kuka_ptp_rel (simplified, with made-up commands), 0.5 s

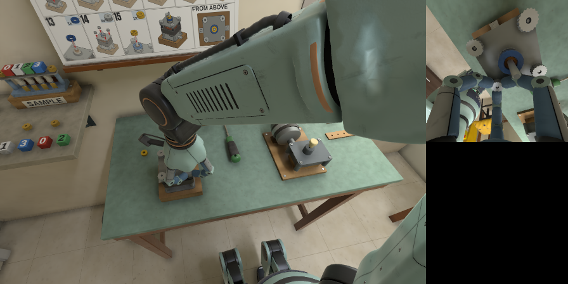R joints -36 -1 118 -8 54 96, 294 209 112, -1 -1 -100, 57 -82 0, 14, tips 0 -15 132, 13 8 132, -13 7 132. Torso joints 150. Base. Camera 54 196 571, 57 -12 -81, -20 -98 0

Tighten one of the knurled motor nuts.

PTP_REL {A1 -0.07, A2 -0.14, A3 0.13, A4 -0.21, A5 -0.10, A6 15.74}
GRIP(0.2)
